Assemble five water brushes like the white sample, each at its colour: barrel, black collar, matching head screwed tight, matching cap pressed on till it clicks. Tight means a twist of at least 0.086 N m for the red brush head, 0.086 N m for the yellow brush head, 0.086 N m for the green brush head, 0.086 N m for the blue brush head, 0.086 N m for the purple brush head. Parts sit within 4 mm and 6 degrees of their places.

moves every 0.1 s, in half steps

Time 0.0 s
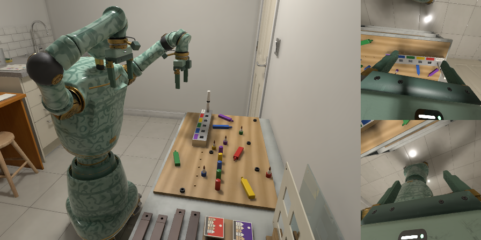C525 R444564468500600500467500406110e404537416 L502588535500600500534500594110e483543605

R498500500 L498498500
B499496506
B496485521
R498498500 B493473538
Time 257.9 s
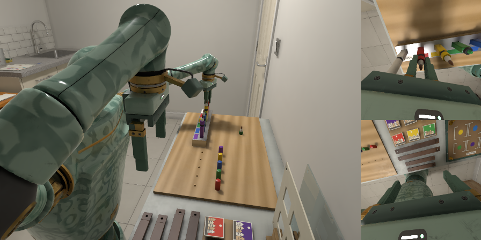C525 R486564349500600500480500402110e453537291 L537617545500600499439499420018e468584536

hold
hold
L498500500500500500512
hold
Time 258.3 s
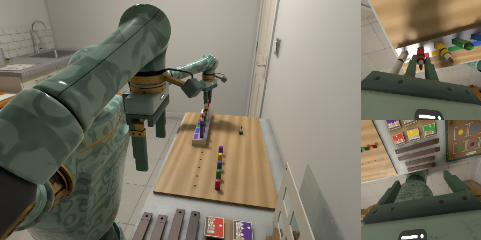C525 R486564349500600500480500402110e453537291 L536617545500600499436499423031e468584536

hold
L500498500
L500498500500492500500
L500498500500454500500
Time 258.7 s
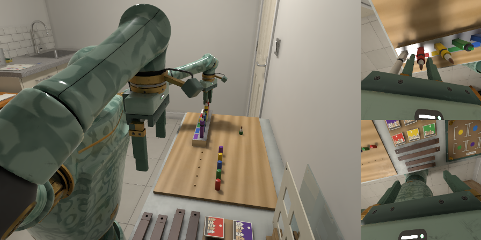C525 R486564349500600500480500402110e453537291 L537617545500600499442499419030e468584536

L498498500500412500500
L498498498500394500500
L500500500500390500500
L500500500500390500500
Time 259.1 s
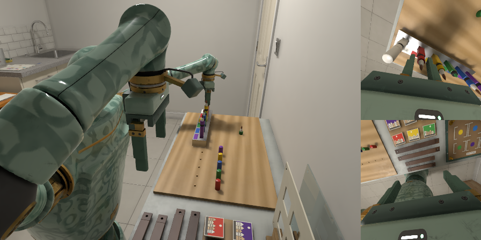C525 R486564349500600500480500402110e453537291 L537617545500600500516500401030e468584536

L500498500498390500500
L498498500498390500500
L498500498500390500500
L500500500500388500500
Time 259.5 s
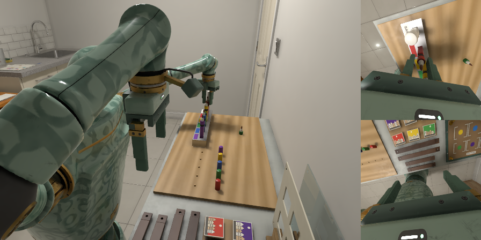C525 R486564349499600500480500402110e453537291 L536617545501600500584500446030e467584536

L500498500500388500500
L498498500498390502500
L498498500498390500500
L500500500500388500500
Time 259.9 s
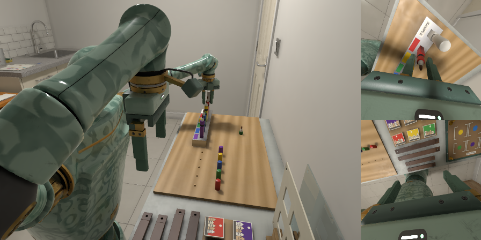C525 R486564349499600500480500402110e453537291 L536617545500600500596499526030e468584536

L498500500500388500500
L498498498498390500500
L500498500498390500500
L500500500498390502500
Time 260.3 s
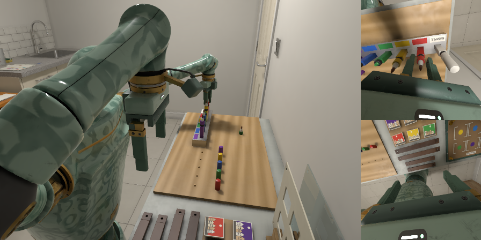C525 R486564349500600500480500402110e453537291 L537617545500600500545500589030e468584536

L498500500498390502500
L498498500500390500500
L498498500500390500500
L498498500500390500500
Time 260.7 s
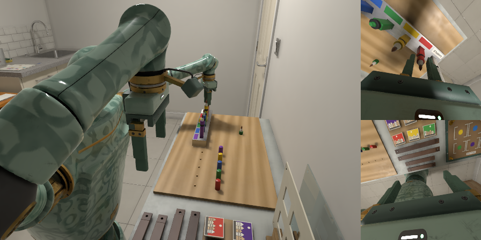C525 R486564349500600500480500402110e453537291 L536617545500600500465500594030e468584536

L500500500498388500500
L500500500498390500500
L500498500498390500500
L498498500500390500500
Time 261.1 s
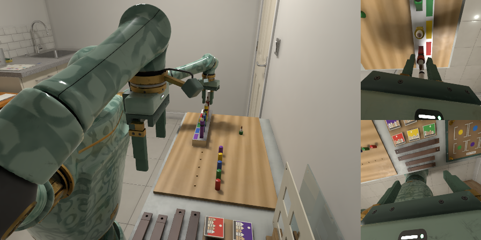C525 R486564349499600500480500402110e453537291 L537617545500600500411500546030e468584536

L498498500500396502500
L498498500500436500500
L500500498500478500500
L498500500500496500500
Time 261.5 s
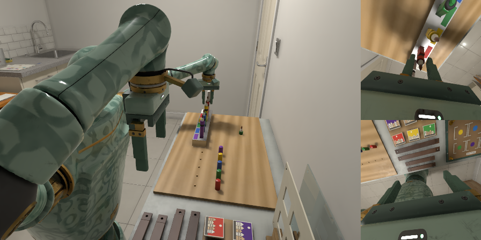C525 R486564349500600500480500402110e453537291 L536617545499600500400499498030e468584536

L500498500
hold
L500498500500500500483
hold
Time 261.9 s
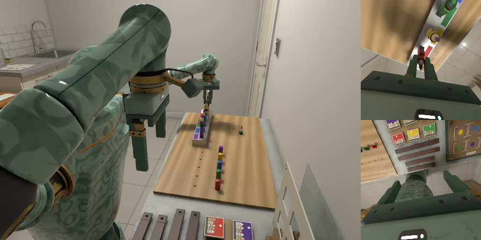C525 R486564349499600500480500402110e453537291 L537617545499600500400499498018e468584536

hold
hold
L498500500500508500495
L498500500500548500500
L498500500500588500500
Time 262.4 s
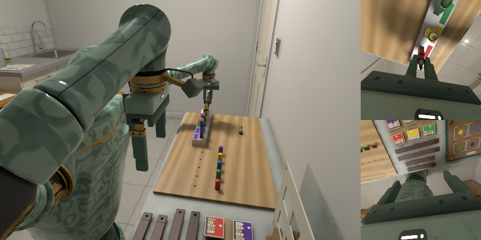C525 R486564349500600500480500402110e453537291 L537617545500600500401500514018e468584536

L498500500500606500500
L498500500500610500500
L498500500500610500500
L498500500502610500500
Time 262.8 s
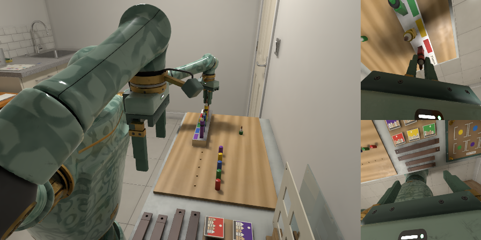C525 R486564349499600500480500402110e453537291 L536617545500600500441500581018e468584536

L500500500502612500500
L500500500500612500500
L500500500500610500500
L498500500502608498500
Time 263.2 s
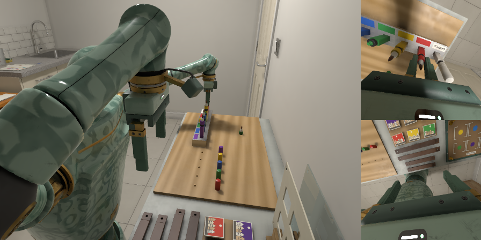C525 R486564349500600500480500402110e453537291 L536617545499600500520500598018e468584536

L498500500502612498500
L500500500500612500500
L500500500500610500500
L500500500502610498500
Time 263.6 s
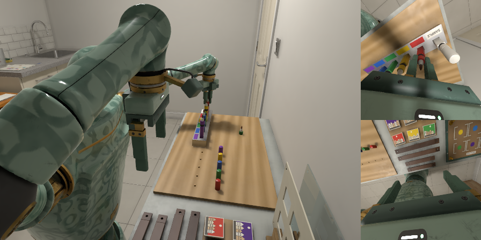C525 R486564349499600500480500402110e453537291 L536617545499600500586500550018e468584536

L500500500502610498500
L500500500502612500500
L500500500500610500500
L500500500500610498500
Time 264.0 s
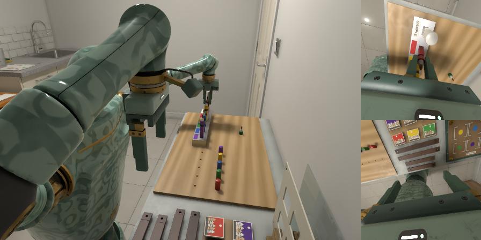C525 R486564349500600500480500402110e453537291 L536617545500600500595500470018e468584536

L500500500500610498500
L500500500500610498500
L500500500500610498500
L500500500500610498500
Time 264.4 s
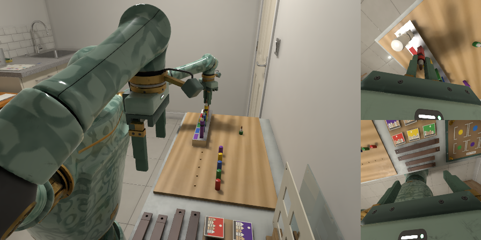C525 R486564349500600500480500402110e453537291 L536617545500600500542500409018e468584536

L500500500502612498500
L500500500502610498500
L500500500500610500500
L500500500500604500500
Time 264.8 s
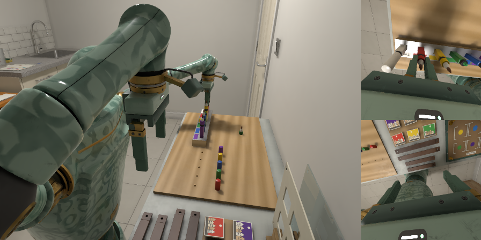C525 R486564349500600500480500402110e453537291 L536617545500600500470500404018e468584536

L500500500500564500500
L500500500500522500500
hold
hold
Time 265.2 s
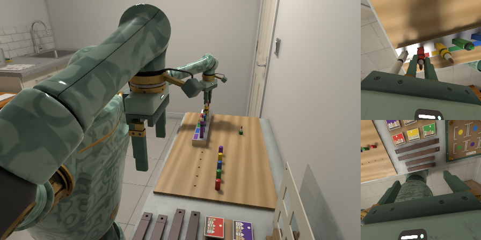C525 R486564349500600500480500402110e453537291 L536617545500600500436500423018e468584536

L500500500500500498512
hold
L498500500500500500500
hold
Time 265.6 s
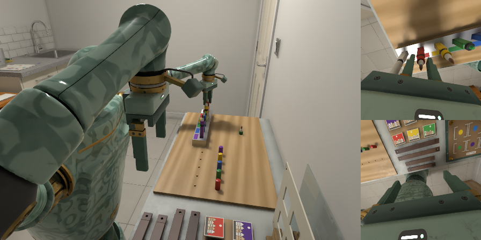C525 R486564349499600500480500402110e453537291 L536617545500600500436500423030e468584536

L500498500500476500500
L500498500498430500500
L500498500498400500500
L498498500500392500500
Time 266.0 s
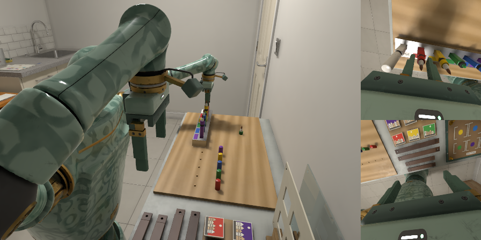C525 R486564349499600500480500402110e453537291 L537617545500600499485499401030e468584536

L498498500500390500500
L500498500500390500500
L500500500500390500500
L498500500498388500500
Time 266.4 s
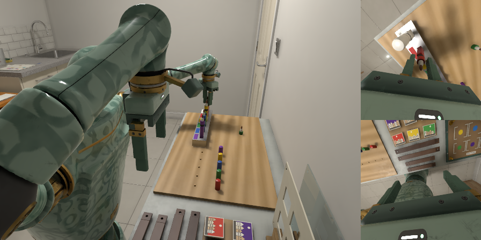C525 R486564349499600500480500402110e453537291 L537617545501600500555500416030e467584536

L498498500498388500500
L498498500500390500500
L500500500500390502500
L500500500498388502500
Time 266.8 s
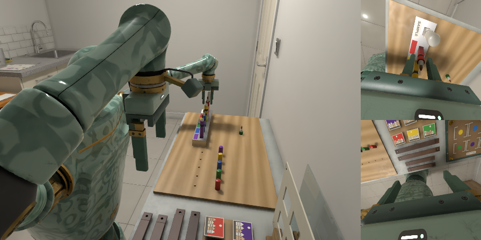C525 R486564349500600500480500402110e453537291 L537617545500600500600500496030e468584536

L500500498498390500500
L498498498500392500500
L498498500500390500500
L498498500500388500500
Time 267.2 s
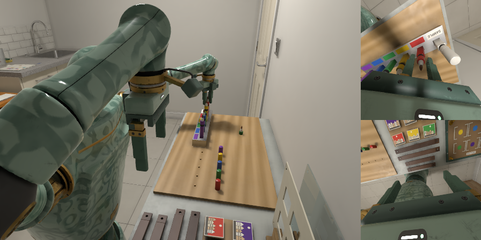C525 R486564349500600500480500402110e453537291 L536617545500600501571499571030e468584536

L498500500498390500500
L498500500498390500500
L500498500498390502500
L500498500500390502500
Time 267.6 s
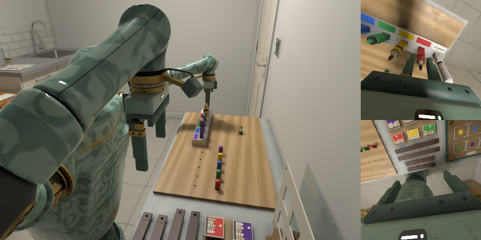C525 R486564349500600500480500402110e453537291 L537617545499600500496500600030e468584536

L500500500500390500500
L498500500500388500500
L498498500498388500500
L498498500498388500500
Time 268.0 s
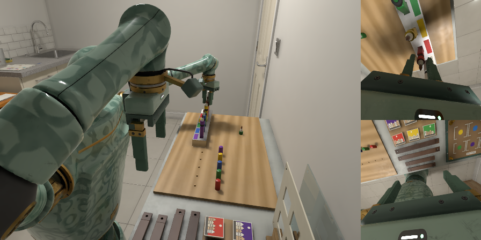C525 R486564349500600500480500402110e453537291 L536617545499600500430500571030e468584536

L498498500500390500500
L500498500500390500500
L500498500500414500500
L500500500500458500500
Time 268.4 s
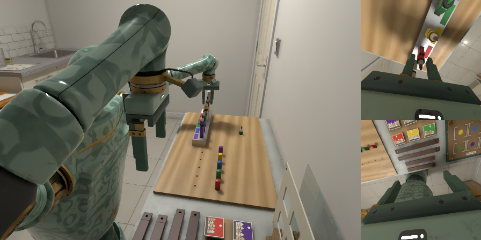C525 R486564349499600500480500402110e453537291 L536617545499600500400499500030e468584536

hold
hold
L498498500500500500481
hold
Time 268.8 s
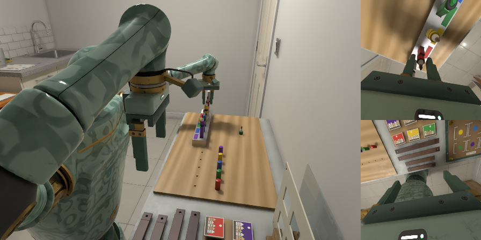C525 R486564349499600500480500402110e453537291 L536617545500600500400500498018e468584536

hold
hold
L500500500500508500500
L500500500500548500493
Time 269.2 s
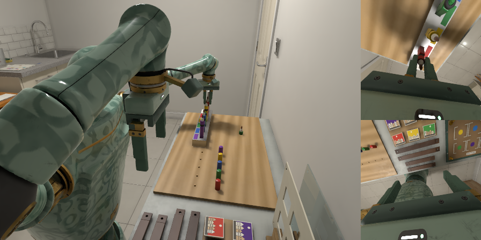C525 R486564349500600500480500402110e453537291 L536617545499600500400499505018e468584536

L498500500500588500504
L498500500500606498500
L498500500500610500500
L500500500502612500500
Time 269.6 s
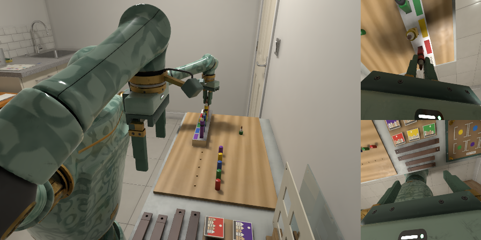C525 R486564349500600500480500402110e453537291 L536617545499600500434500575018e468584536

L500500500502610500500
L498500500500610500500
L498500500500612500500
L500500500502610500500
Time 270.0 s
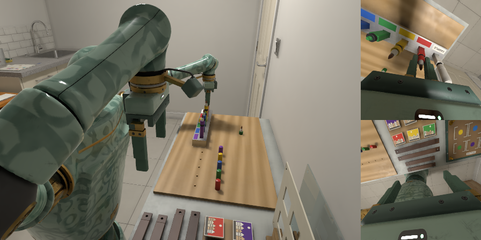C525 R486564349499600500480500402110e453537291 L536617545500600500511500599018e468584536

L500500500502610500500
L500500500500610500500
L498500500500612498500
L498500500502612498500
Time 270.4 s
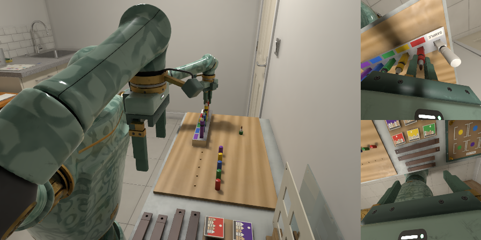C525 R486564349499600500480500402110e453537291 L536617545500600500574500567018e468584536

L500500500502612500500
L500500500502610500500
L500500500500610500500
L500500500500612498500
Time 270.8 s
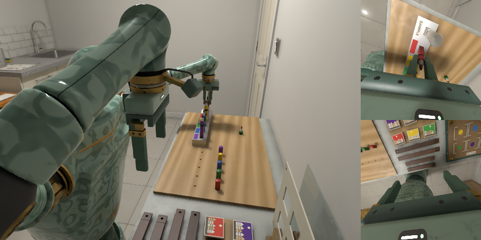C525 R486564349500600500480500402110e453537291 L536617545500600500598500480018e468584536

L500500500502612498500
L500500500502610498500
L500500500500610500500
L500500500500610500500
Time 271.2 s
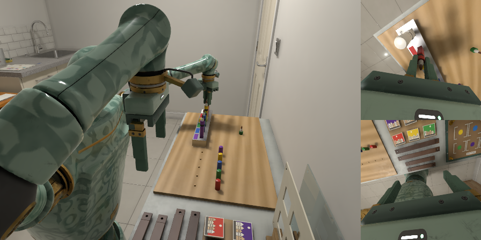C525 R486564349500600500480500402110e453537291 L536617545500600500551500414018e467583536

L500500500500612500500
L500500500500612498500
L500500500500612498500
L500500500500612500500
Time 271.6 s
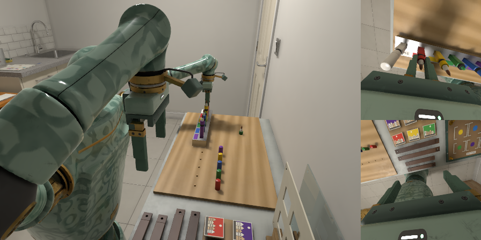C525 R486564349500600500480500402110e453537291 L536617545500600500471500404019e467583537

L500500500500604500500
L500498500500566500500
hold
hold
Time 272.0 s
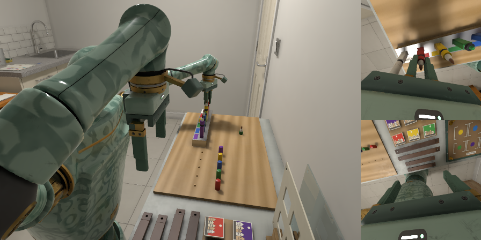C525 R486564349499600500480500402110e453537291 L537617545500600499437499423018e468584536

hold
L498498500500502498520
hold
L498500500500500500500
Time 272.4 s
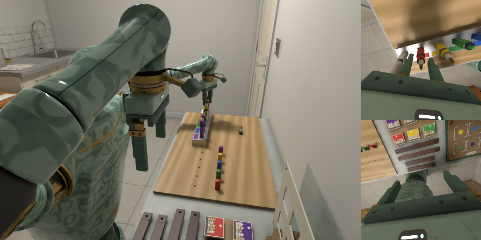C525 R486564349500600500480500402110e453537291 L536617545500600499436500423038e467583536

L500500498
L500482498
L498450498500498502500
L502442498500492500500
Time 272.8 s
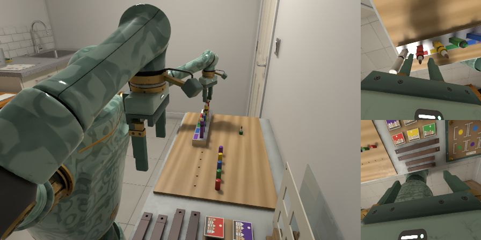C525 R486564349500600500480500402110e453537291 L536611545500600499437499422038e470586536

L508458496502484498500
L508472494500480500500
L508476494500476500500
L509480489500470500500
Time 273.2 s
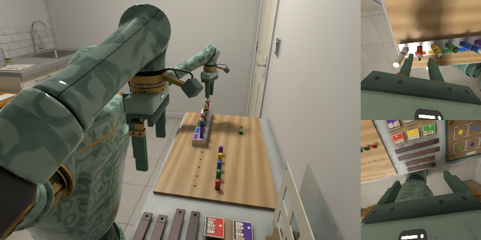C525 R486564349500600500480500402110e453537291 L538605543500600499451500413038e474583534

L511486487500466500500
L513488487500464500500
L513492487500462500500
Re500500500 L513494485500462500500e508484496
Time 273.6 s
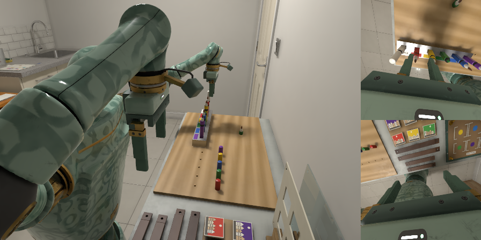C525 R486564349500600500480500402110e453537291 L541603541500600500474500403038e477581533

L513496485500462500500e508484496
L513494487500462500500e508486498
Re500500498 L513498487500464500500e508488496
L513500487500462500500
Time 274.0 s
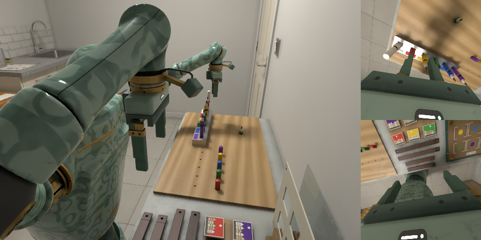C525 R486564349499600500480500402110e453536291 L545602537500600500506500400038e478577532

L513500487500462500500
L513500487500464500500
L511500485498462498500
L511500485498462500500
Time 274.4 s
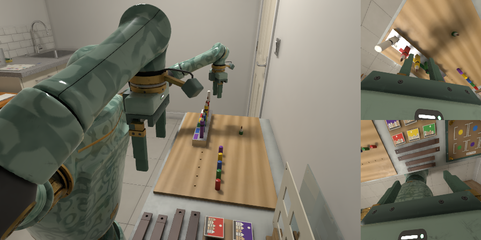C525 R486564349500600500480500402110e453537291 L548603534501600499535499406038e481576531

L513502487500462500500
L513502487500464500500
L513502485500464500500
L513504487500462500500
